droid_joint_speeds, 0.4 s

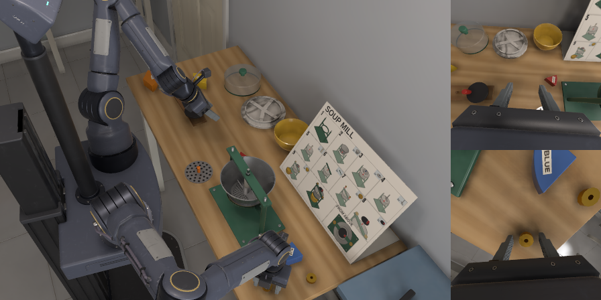R joints 69 56 58 103 100 -64 -26, 417 -393 15, 0 -1 -100, 78 -62 1, 54. L joints 38 22 60 137 84 -48 97, 412 180 185, 57 7 -82, 12 -99 0, 54. Torso joints 538. Base. Camera 152 -863 1225, 19 63 -76, 96 -28 0

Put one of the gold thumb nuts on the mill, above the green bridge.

[0.00, 0.00, 0.00, 0.00, 0.00, 0.00, 0.00, 0.88, 0.00, 0.00, 0.00, 0.00, 0.00, 0.00, 0.00, 0.50, 0.000, 0.000, 0.000, 0.000]
